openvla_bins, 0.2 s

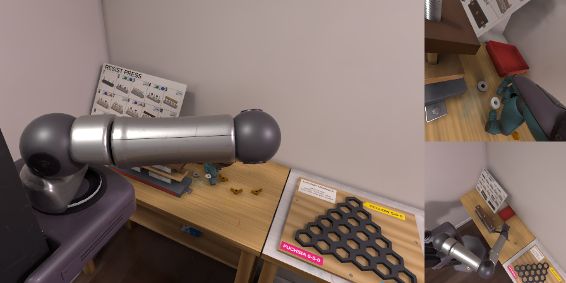R -13 138 1053, -8 82 56, -26 -56 78, 22, tips 16 21 106, 17 73 107, 6 44 74, -10 40 66, -21 39 60. Base. Camera 700, 8 -83 -56

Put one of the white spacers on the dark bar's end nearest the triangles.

128 128 128 128 128 128 42 129 133 128 128 123 128 128 128 128 128 128 128 128 128 128 128 128 128
